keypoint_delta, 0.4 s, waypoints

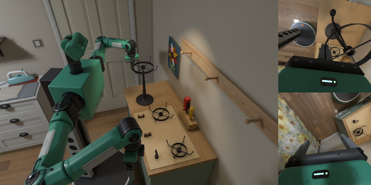R -62 722 445, 0 100 -1, 15 1 99, 110. L -101 825 1390, 0 100 0, 97 0 23, 3. Base. Camera 1195, -4 62 79, 100 6 0

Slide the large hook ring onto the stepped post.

R500500500500500500500500500 L496624496502500503511501505 B500500500
